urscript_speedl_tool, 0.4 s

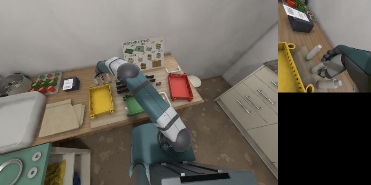R -347 678 590, 0 100 0, -68 0 73, 30, tips 15 24 125, 23 69 125, 6 70 126. Base. Head -4 58. Camera 766, 0 84 54, 100 0 0

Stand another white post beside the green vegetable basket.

speedl(in_tool([0.000, 0.000, 0.000, 0.00, 0.00, 0.00]), a=5)
rq_move(224)
set_thumb([0.000, 0.017, 0.000])
set_index([0.000, -0.016, 0.000])
set_middle([0.000, -0.019, 0.000])
set_base([0.000, 0.000, 0.000])
set_head([0.00, 0.00])
